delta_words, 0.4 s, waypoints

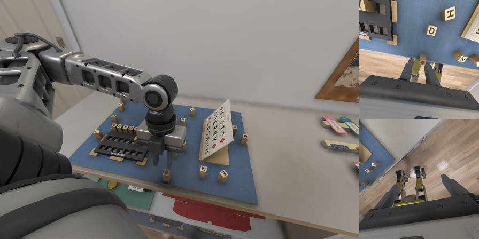R 286 167 11, 0 100 0, 80 0 -60, 110. L -47 347 224, -4 99 -13, 97 0 -25, 30. Base. Head 37 40. Camera 431, 0 65 76, 100 0 0

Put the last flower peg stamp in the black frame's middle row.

R right 0 L right 10 down 9 near 14 tipnear 2 ccw 4 B500500500
